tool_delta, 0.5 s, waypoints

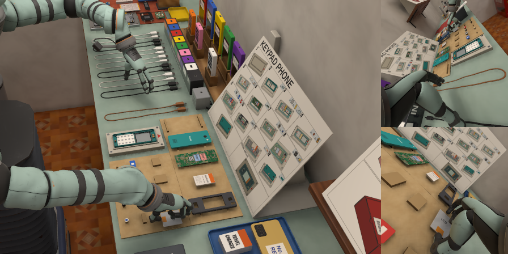R -16 913 676, 0 100 5, 97 -1 22, 31, tips 13 9 91, 13 70 92, 5 36 62. L -138 850 1142, 0 100 0, -75 0 66, 81, tips 13 10 103, 18 -89 104, 3 -90 105. Base. Camera 922, 2 67 74, 100 -4 0

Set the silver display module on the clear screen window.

R501500500500500500493t501505500i500494500m500500500 L500500500500500500500 B500500500
